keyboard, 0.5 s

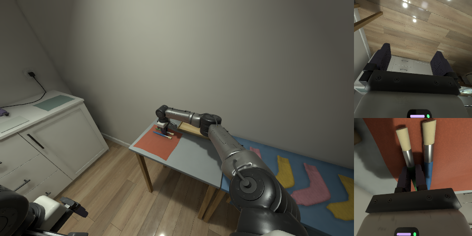R -94 622 643, 0 100 -1, -43 0 -90, 15. L -261 366 40, 0 100 0, -32 0 -95, 94. Base. Camera 1445, 0 61 79, 100 0 0

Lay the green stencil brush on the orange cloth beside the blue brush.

R> f5 z11
